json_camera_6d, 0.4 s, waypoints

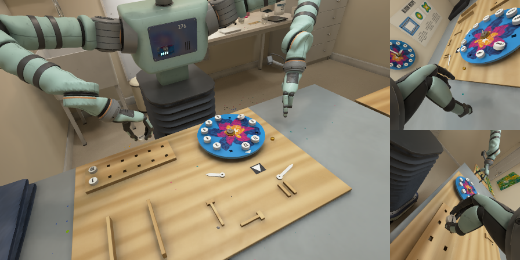R -167 19 631, 10 78 62, 94 -28 19, 16, tips 13 25 104, 18 54 105, 3 54 105. L 302 -76 691, 11 78 62, 28 -62 73, 48, tips 13 2 103, 12 -80 105, 5 -37 62. Base. Camera 480, -10 -78 -62
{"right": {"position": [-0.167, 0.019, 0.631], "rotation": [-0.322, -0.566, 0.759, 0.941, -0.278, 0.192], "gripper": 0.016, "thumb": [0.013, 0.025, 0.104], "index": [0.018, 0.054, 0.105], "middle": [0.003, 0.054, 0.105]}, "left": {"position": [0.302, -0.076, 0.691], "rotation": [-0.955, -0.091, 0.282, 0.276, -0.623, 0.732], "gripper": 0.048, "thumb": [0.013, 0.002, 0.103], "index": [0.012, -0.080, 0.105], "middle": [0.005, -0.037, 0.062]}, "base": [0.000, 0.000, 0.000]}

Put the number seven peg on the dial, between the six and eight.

{"right": {"position": [-0.063, -0.020, 0.661], "rotation": [-0.672, -0.404, 0.620, 0.733, -0.484, 0.478], "gripper": 0.002, "thumb": [0.014, 0.040, 0.099], "index": [0.017, 0.044, 0.102], "middle": [0.004, 0.048, 0.103]}, "left": {"position": [0.302, -0.077, 0.691], "rotation": [-0.955, -0.092, 0.281, 0.276, -0.622, 0.733], "gripper": 0.048, "thumb": [0.013, 0.002, 0.104], "index": [0.013, -0.080, 0.105], "middle": [0.005, -0.036, 0.062]}, "base": [0.000, 0.000, 0.000]}
